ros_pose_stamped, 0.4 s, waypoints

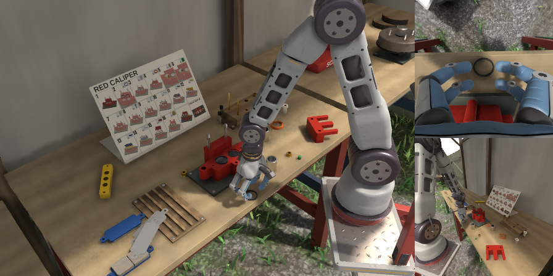R 637 -25 843, 1 0 -100, 66 75 0, 37, tips 18 -27 130, 18 27 130, -18 27 130, -18 -27 131. Base. Camera 626 873 1752, 12 -78 -61, -99 -12 -5
pose: {position: {x: 0.6374, y: -0.0253, z: 0.8430}, orientation: {x: 0.354, y: 0.935, z: 0.000, w: 0.003}}
gripper: {position: 0.0371}
thumb: {thumb_x: 0.0184, thumb_y: -0.0266, thumb_z: 0.1302}
index: {index_x: 0.0184, index_y: 0.0266, index_z: 0.1303}
middle: {middle_x: -0.0184, middle_y: 0.0270, middle_z: 0.1304}
ring: {ring_x: -0.0184, ring_y: -0.0269, ring_z: 0.1306}
base: {forward: 0.0000, left: 0.0000, turn_left: 0.000}

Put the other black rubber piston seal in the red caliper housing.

pose: {position: {x: 0.6378, y: -0.0261, z: 0.8164}, orientation: {x: 0.358, y: 0.934, z: 0.001, w: 0.002}}
gripper: {position: 0.0374}
thumb: {thumb_x: 0.0184, thumb_y: -0.0267, thumb_z: 0.1302}
index: {index_x: 0.0184, index_y: 0.0258, index_z: 0.1301}
middle: {middle_x: -0.0184, middle_y: 0.0263, middle_z: 0.1303}
ring: {ring_x: -0.0184, ring_y: -0.0264, ring_z: 0.1304}
